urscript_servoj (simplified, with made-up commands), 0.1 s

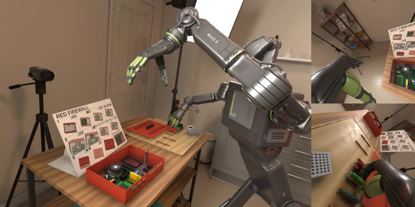R joints 105 132 -123 98 119 -53 -101, 186 -566 47, 21 -16 -97, 70 71 3, 20, tips 14 30 125, 24 64 125, 7 65 125, -10 40 66, -21 39 59. L joints 111 23 -69 72 71 -98 45, 577 120 479, 0 0 -100, -100 0 0, 96, tips 15 12 123, 21 -106 124, 4 -106 125, -13 -107 122, -28 -104 102. Torso joints 443. Base. Camera 708 723 568, -25 -93 -25, -97 23 11
right: servoj([1.8356, 2.2981, -2.1437, 1.7018, 2.0842, -0.9289, -1.7542])
right: rq_move(202)
right: set_thumb([0.014, 0.030, 0.125])
right: set_index([0.024, 0.064, 0.125])
right: set_middle([0.007, 0.065, 0.125])
right: set_ring([-0.010, 0.040, 0.066])
right: set_little([-0.021, 0.039, 0.059])
left: servoj([1.9320, 0.4058, -1.2123, 1.2535, 1.2442, -1.7130, 0.7773])
left: rq_move(0)
left: set_thumb([0.015, 0.012, 0.123])
left: set_index([0.021, -0.106, 0.124])
left: set_middle([0.004, -0.106, 0.125])
left: set_ring([-0.013, -0.107, 0.122])
left: set_little([-0.028, -0.104, 0.102])
set_torso([0.443])
set_base([0.000, 0.000, 0.0000])

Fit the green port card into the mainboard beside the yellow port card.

right: rq_move(233)
right: set_thumb([0.015, 0.036, 0.125])
right: set_index([0.024, 0.060, 0.125])
right: set_middle([0.007, 0.060, 0.125])
set_base([0.000, 0.000, -0.0002])
